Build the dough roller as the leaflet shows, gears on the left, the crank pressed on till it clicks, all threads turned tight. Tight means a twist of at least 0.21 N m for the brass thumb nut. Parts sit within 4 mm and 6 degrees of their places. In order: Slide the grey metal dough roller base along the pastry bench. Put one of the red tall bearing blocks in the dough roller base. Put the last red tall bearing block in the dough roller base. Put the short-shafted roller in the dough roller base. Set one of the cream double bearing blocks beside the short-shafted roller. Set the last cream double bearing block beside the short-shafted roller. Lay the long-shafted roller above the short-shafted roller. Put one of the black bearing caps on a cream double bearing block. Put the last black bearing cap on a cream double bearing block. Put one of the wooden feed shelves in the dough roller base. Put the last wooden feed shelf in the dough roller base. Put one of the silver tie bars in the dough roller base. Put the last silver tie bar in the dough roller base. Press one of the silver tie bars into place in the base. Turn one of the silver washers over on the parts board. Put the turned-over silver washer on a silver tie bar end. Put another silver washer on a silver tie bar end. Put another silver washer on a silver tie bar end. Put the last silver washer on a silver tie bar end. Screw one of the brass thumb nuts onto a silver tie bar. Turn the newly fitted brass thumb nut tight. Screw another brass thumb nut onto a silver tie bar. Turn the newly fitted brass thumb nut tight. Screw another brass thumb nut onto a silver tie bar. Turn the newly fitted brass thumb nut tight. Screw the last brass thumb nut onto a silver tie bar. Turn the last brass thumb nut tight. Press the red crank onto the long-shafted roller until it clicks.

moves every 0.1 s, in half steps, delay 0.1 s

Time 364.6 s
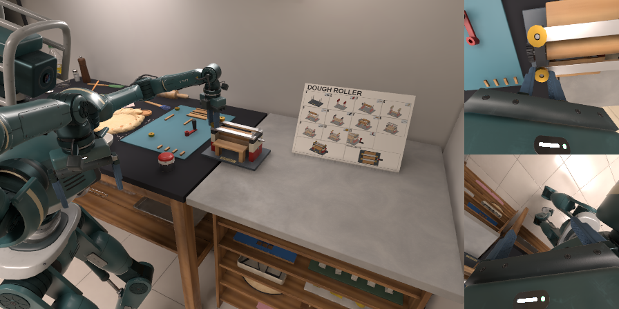C532 R420617384500600500418500443110e415548311 L481641525500600501562500422025e411606542

L504500502502612501500
L504500502502612501500
L504500502502612501500
L504500502502612501500
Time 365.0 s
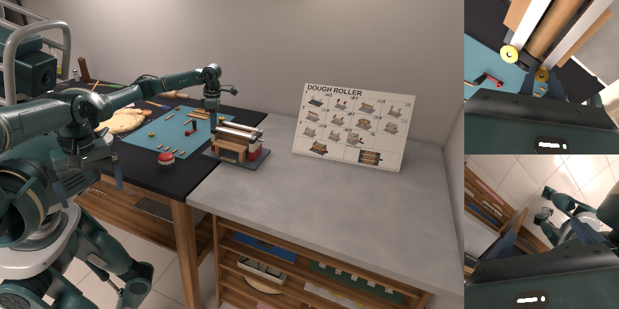C532 R420617384500600500418500443110e415548311 L481641525500600501484501401025e411606542

L504500500502610501500
L504500500502612501500e500494500
L504500500502612501500
L503500499500612500500
